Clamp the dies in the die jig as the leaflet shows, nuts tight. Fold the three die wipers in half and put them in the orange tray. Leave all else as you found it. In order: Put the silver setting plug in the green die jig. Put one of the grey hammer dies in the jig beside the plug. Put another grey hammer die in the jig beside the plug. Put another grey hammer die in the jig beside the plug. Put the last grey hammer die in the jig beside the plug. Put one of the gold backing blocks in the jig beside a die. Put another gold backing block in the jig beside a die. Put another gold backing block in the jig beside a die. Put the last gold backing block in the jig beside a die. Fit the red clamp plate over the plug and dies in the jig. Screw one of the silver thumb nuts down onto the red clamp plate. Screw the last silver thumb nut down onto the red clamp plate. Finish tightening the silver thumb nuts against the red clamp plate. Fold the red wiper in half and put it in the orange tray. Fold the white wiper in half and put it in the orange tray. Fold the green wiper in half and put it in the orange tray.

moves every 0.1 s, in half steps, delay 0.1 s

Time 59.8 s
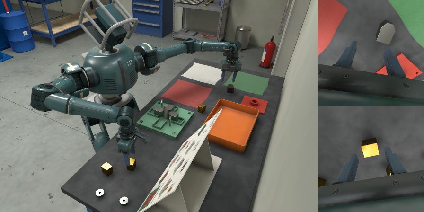C536 R469691420500600500473500404056e396620428 L607685565499600500600501495055e550647612

L524526521500506497500
L513512510
L505504504
hold
hold
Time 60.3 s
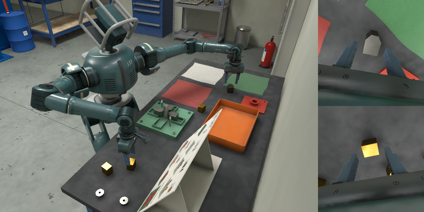C536 R469691419500600500473500404056e396620428 L613691570500600500599500489055e550647611

L502506497
L504514495
L504524495
L502532497
L501532498
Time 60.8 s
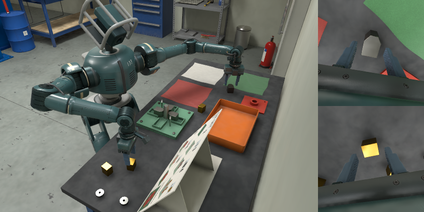C536 R469691419500600500473500404056e396620428 L614696569500600500599500490055e551647611

L500528500
L498520499
L500514500
L500508500
hold
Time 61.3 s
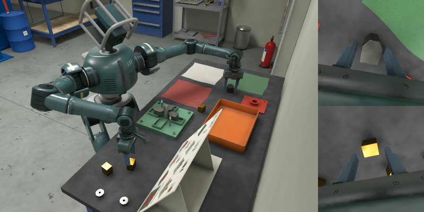C536 R469691419500600500473500404056e396620428 L614701569500600500599500490055e550647611

hold
hold
L500500500500500500460
L500500500500500500460
L500500500500500500460
L500500500500500500460
